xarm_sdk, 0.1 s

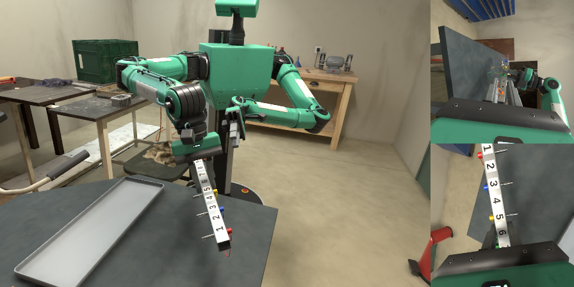R 792 -381 145, 25 18 -95, -13 -97 -22, 25. L 621 -234 179, 89 -41 -21, 7 -33 94, 22. Camera 1322 -560 501, -86 32 -40, 33 94 5
right.set_servo_cartesian([792.2, -380.5, 144.7, -167.0, -12.7, -10.4])
right.set_gripper_position(193)
left.set_servo_cartesian([621.2, -234.1, 179.3, 102.5, -15.7, 61.7])
left.set_gripper_position(166)

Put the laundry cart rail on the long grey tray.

right.set_servo_cartesian([769.1, -429.9, 135.2, -170.2, -12.8, -16.7])
right.set_gripper_position(0)
left.set_servo_cartesian([620.9, -234.1, 179.8, 102.5, -15.6, 61.7])
